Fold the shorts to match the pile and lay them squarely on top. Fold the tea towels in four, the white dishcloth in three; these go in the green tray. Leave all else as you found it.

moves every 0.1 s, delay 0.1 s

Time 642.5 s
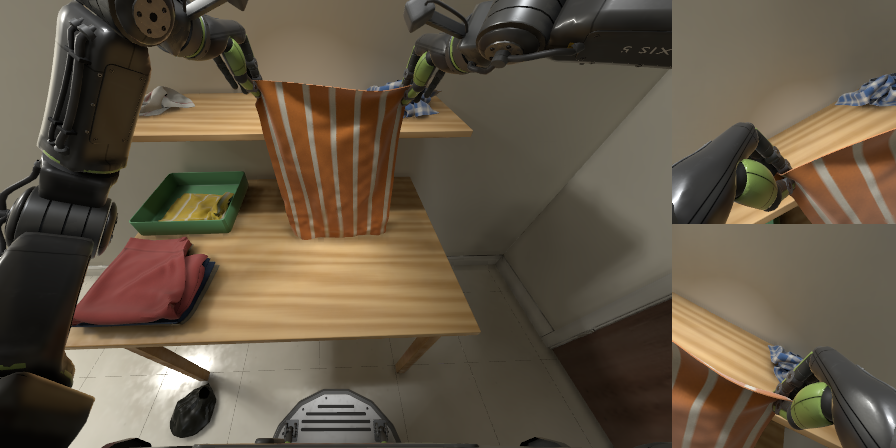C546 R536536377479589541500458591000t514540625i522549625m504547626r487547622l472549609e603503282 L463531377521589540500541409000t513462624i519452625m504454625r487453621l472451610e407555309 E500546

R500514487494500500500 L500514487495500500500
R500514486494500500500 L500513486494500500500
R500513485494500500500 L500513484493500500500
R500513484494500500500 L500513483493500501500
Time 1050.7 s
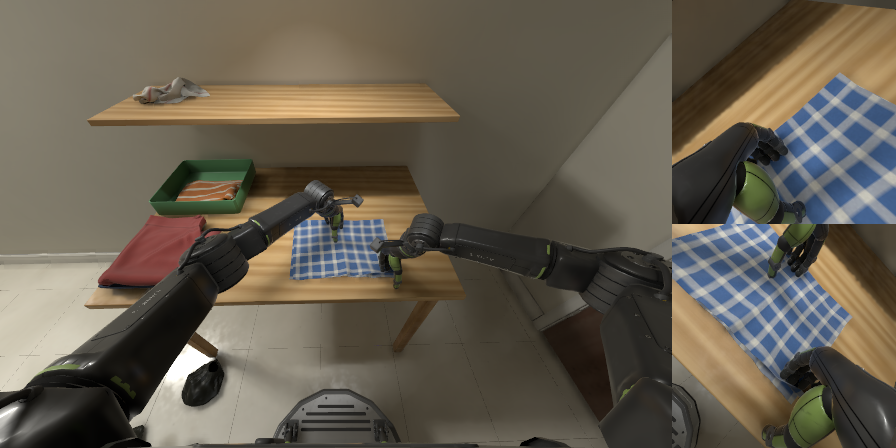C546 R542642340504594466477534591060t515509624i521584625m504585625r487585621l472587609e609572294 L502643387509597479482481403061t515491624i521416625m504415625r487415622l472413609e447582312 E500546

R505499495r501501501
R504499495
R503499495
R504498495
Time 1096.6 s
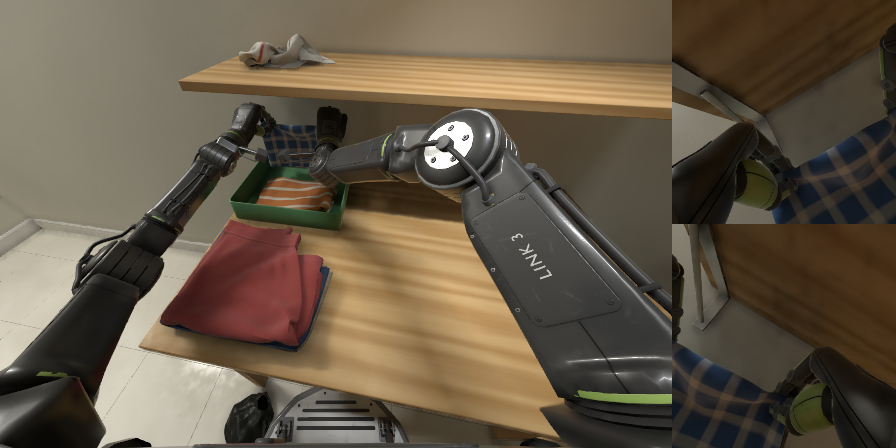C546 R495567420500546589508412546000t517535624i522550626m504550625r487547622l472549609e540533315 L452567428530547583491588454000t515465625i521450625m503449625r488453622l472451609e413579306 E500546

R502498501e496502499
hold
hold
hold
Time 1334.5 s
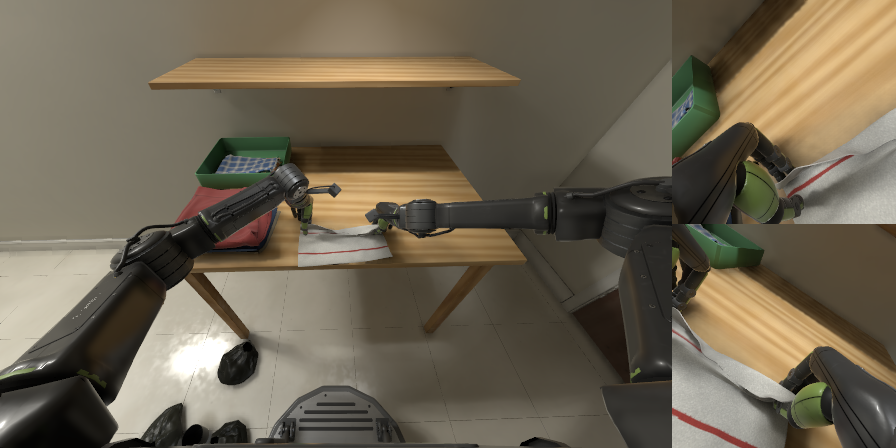C546 R533626371483598511490488599000t514542624i520552626m502547625r487547621l473549609e601547304 L477626379495598481498481402018t515485624i521452625m504452626r487419621l473418611e423579310 E500546

Lt500494501i500501500m500501500r500505500l499496498
Lt500495501r500506500l500498499
Lt500498501r500506500l500504499
Lt500494500r500506500l500502499
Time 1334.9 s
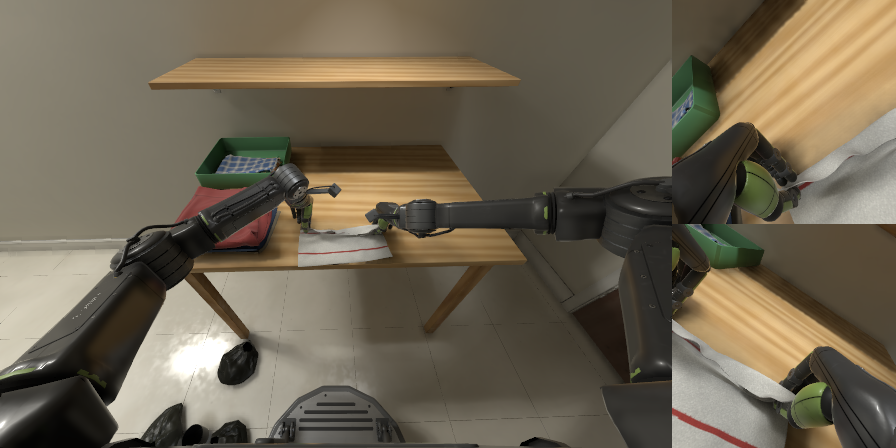C546 R533626371483598511490488599000t514542624i520552626m502547625r487547621l473549609e601547304 L477627379496598481498481402006t515475625i521456624m504454625r487432622l472421610e423579310 E500546

Lt500492500r500506500l500504500
Lt500493500r500506500l500505500
Lt500493500l500505500
Lt500493499r500506500l500505500
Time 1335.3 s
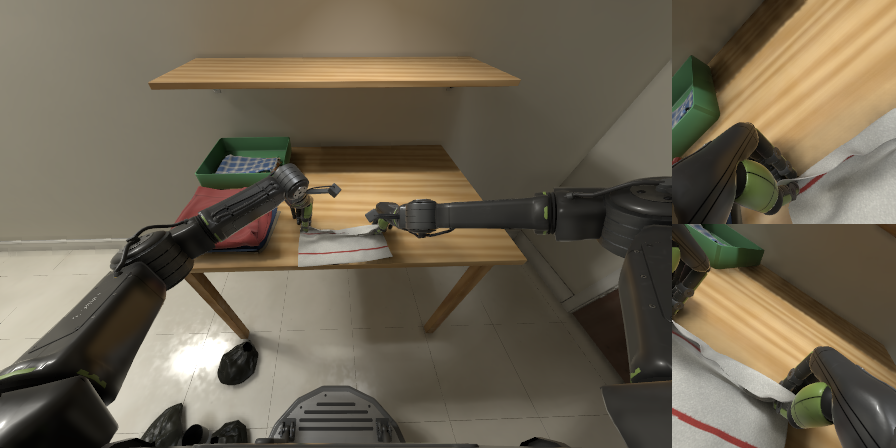C546 R533626371483598511490488599000t514542624i520552626m502547625r487547621l473549609e601547304 L477627379496598481498481402000t515469625i521454624m504453626r487441622l472430609e423579310 E500546

Lt500492499r500506500l500505500
Lt500492498i500502499m501502499r500509500l500510500
Lt501482494i499508497m501505497l500518500
Lt502472488i498513494m501508495
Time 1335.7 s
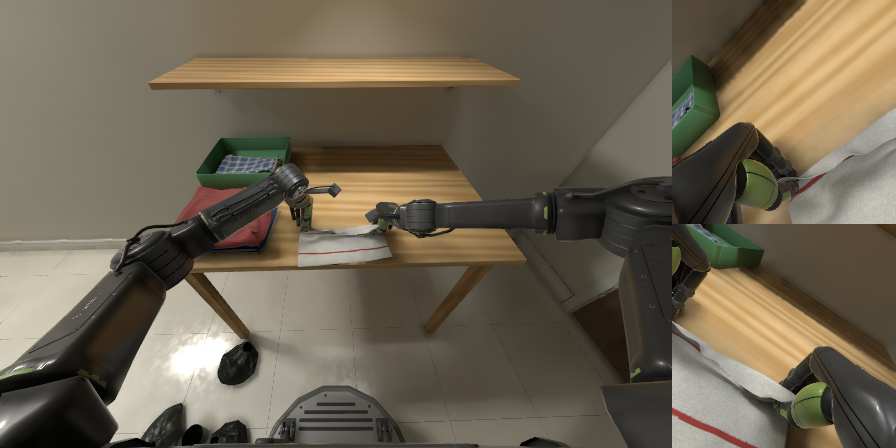C546 R533626371483598511490488599000t514542624i520552626m502547625r487547621l473549609e601547304 L477626379496598481498481402000t516467625i521453624m504452626r487450622l472438609e423579310 E500546

Lt503468486i498515493m501509494
hold
Li498516492
hold
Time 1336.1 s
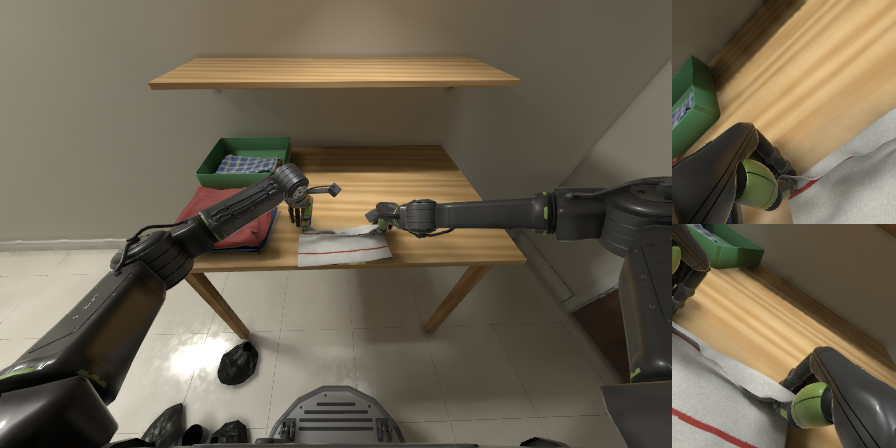C546 R533626371483598511490488599000t514542624i520552626m502547625r487547621l473549609e601547304 L477626379496598481498481402000t515464624i520452625m504454625r487453622l472451609e423579310 E500546

hold
hold
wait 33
L499496501502498499500
L499493502503497498500
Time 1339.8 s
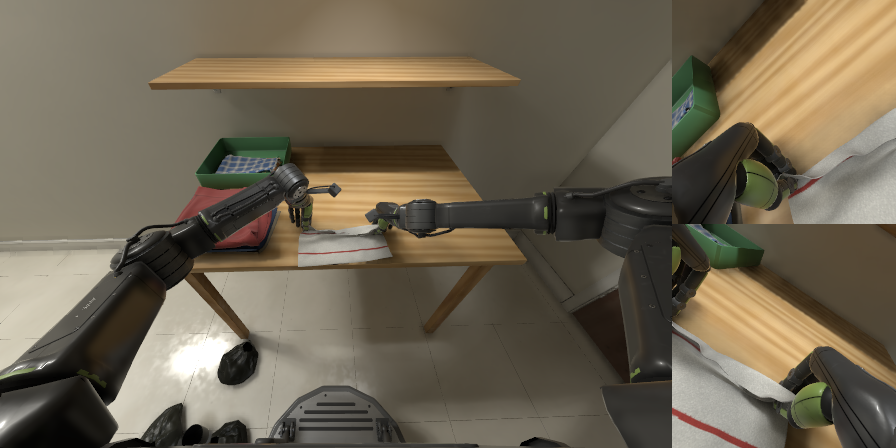C546 R533626371483598511490488599000t514542624i520552626m502547625r487547621l473549609e601547304 L477626379496598481498481402000t516463624i521451625m504454624r487453622l472451609e423579310 E500546

L498491502504497497500
L498491500504496497500
L499491498505497497500
L499490497506499496500
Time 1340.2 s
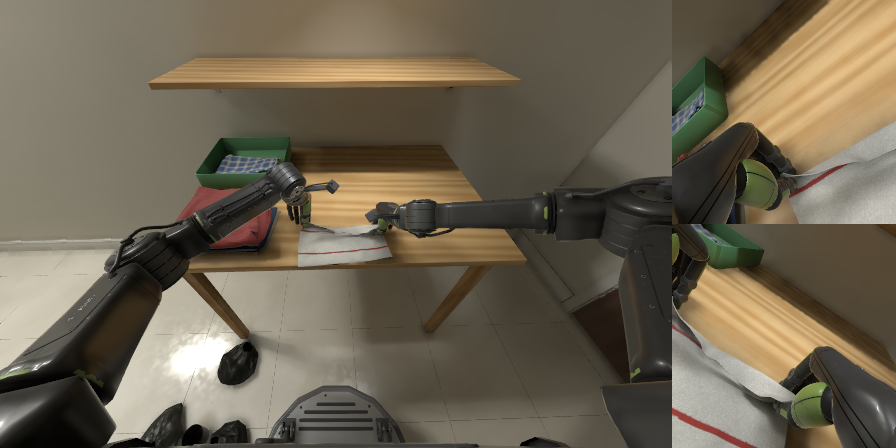C546 R533626371483598511490488599000t514542624i520552626m502547625r487547621l473549609e601547304 L477623380500599486503486401000t516463624i521451625m504454624r487453622l472451609e421579309 E500546

L498490496506500496500
L499490494506500496500
L499490493507500497500
L499490492508500498500
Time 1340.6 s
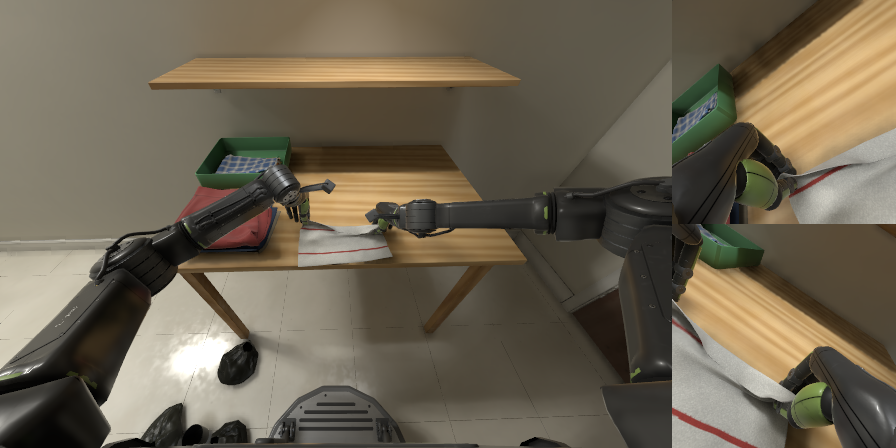C546 R533626371483598511490488599000t514542624i520552626m502547625r487547621l473549609e601547304 L477619379507600497503497400000t516463624i521451625m504454624r487453622l472451609e414580306 E500546

L499491492508500498500
L500492491508500497500
L500493490508500497500e488502492
L499493490508500498500
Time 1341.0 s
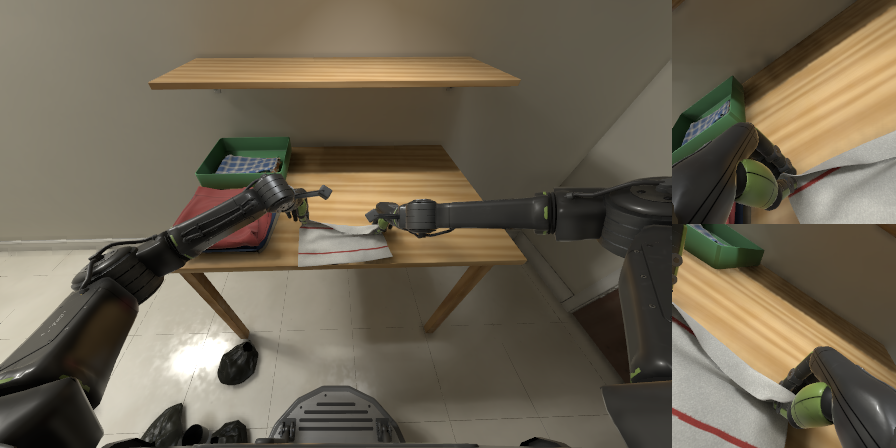C546 R533626371483598511490488599000t514542624i520552626m502547625r487547621l473549609e601547304 L477616376510599510503510401000t516463624i521451625m504454624r487453622l472451609e409582302 E500546

L499494489508501498500
L500495489508501498500
L500495490508500499500
L500496489508500499500
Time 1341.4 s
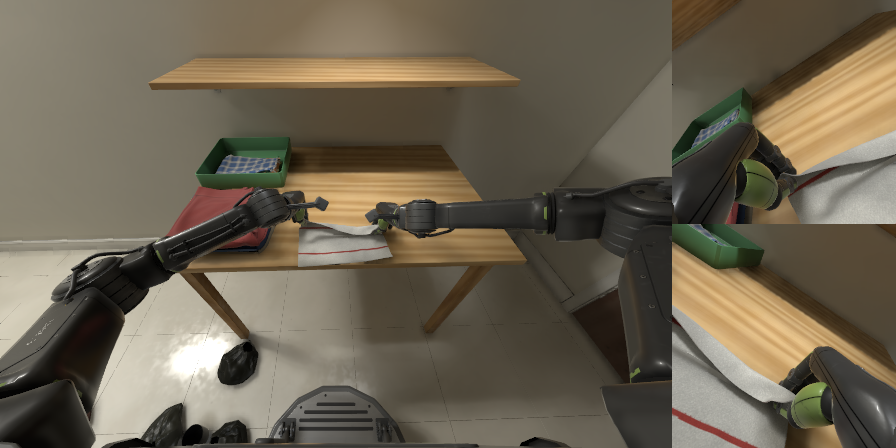C546 R533626371483598511490488599000t514542624i520552626m502547625r487547621l473549609e601547304 L477613372513597522503522403000t516463624i521451625m504454624r487453622l472451609e404584298 E500546

L500498489507500499500
L500499490506500499500
L501499491506501500500
L501500490506500500500
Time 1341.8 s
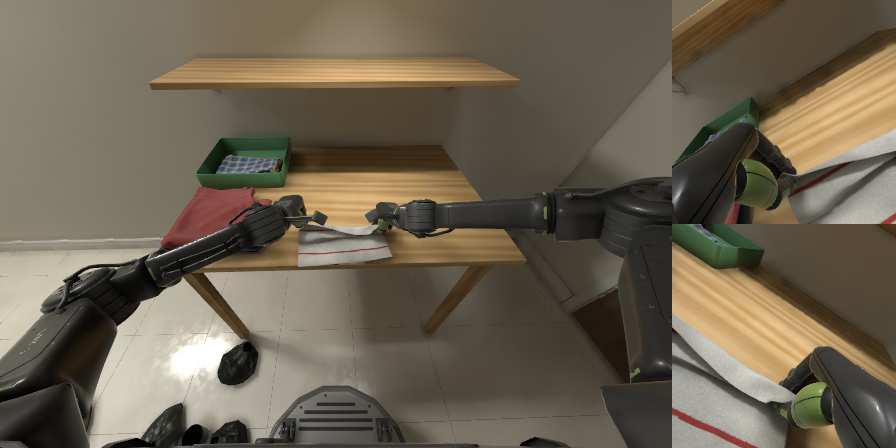C546 R533626371483598511490488599000t514542624i520552626m502547625r487547621l473549609e601547304 L477612369514594531503531405000t516463624i521451625m504454624r487453622l472451609e402586296 E500546

L500499490506500500500
L500499491506500500500
L500499494
hold
